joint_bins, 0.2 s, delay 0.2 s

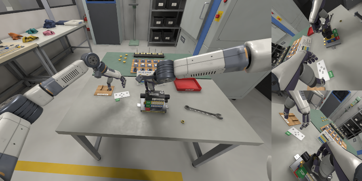R joints 118 34 -124 112 67 -50 76, 560 -96 124, 0 0 -100, 97 23 0, 4, tips 18 32 107, 18 60 108, 6 43 65, -10 42 57, -22 42 52. L joints 73 33 -64 80 91 -71 -30, 622 94 110, 0 0 -100, -33 94 0, 70, tips 15 -4 125, 21 -90 126, 4 -90 125, -12 -90 122, -27 -91 109. Torso joints 555. Base. Head -2 43. Camera 133 -4 532, 73 -3 -68, -4 -100 0

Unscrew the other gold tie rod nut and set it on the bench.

114 137 142 113 183 135 25 0 128 128 128 128 128 128 128 128 128 128 128 128 128 128 128 128 128 128 127 128 128 128 187 128 128 128 128 128 128 128 128 128 128 128 128 128 128 128 128 128 128 128 128 128
